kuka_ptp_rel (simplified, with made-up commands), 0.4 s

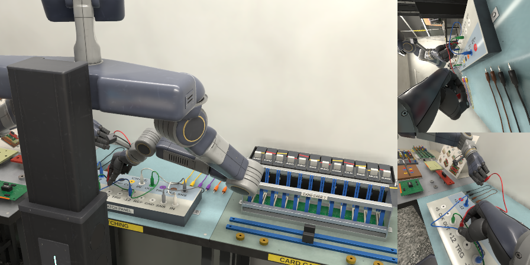R joints 33 44 -107 119 25 -57 65, 269 111 81, -27 39 -88, 80 60 2, 0, tips 15 38 124, 16 58 125, 7 45 63, -10 42 56, -22 42 51. L joints 66 63 -88 72 125 -86 -160, 472 220 99, 49 -62 -62, 79 62 0, 0, tips 17 -38 106, 19 -51 108, 6 -45 62, -10 -43 56, -22 -42 51. Torso joints 560. Base. Camera -829 -551 787, 88 28 -39, 31 -95 1

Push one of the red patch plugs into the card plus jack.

R: PTP_REL {A1 0.81, A2 -0.61, A3 -1.27, A4 0.43, A5 -1.15, A6 0.01, A7 0.30}
R: GRIP(0.6)
